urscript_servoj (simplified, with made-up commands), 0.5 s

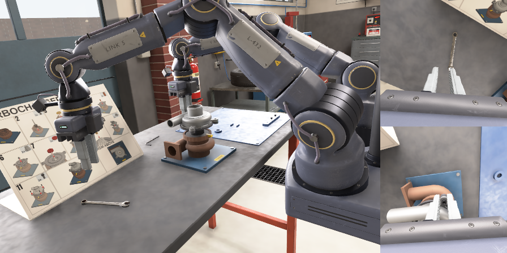R joints -17 62 35 57 134 -84 54, 545 67 136, 0 0 -100, -5 -100 0, 14. L joints -6 45 -63 65 26 75 -21, 509 480 138, 0 -1 -100, 43 -90 1, 22. Torso joints 516. Base. Camera -55 775 394, 61 -73 -32, -78 -61 -10
right: servoj([-0.2892, 1.0804, 0.6144, 1.0016, 2.3341, -1.4739, 0.9385])
right: rq_move(223)
left: servoj([-0.0963, 0.7875, -1.0947, 1.1418, 0.4504, 1.3101, -0.3670])
left: rq_move(204)
set_torso([0.516])
set_base([0.000, 0.000, 0.0000])

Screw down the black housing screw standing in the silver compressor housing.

right: servoj([-0.2796, 1.0986, 0.6620, 0.9912, 2.2904, -1.4962, 0.6376])
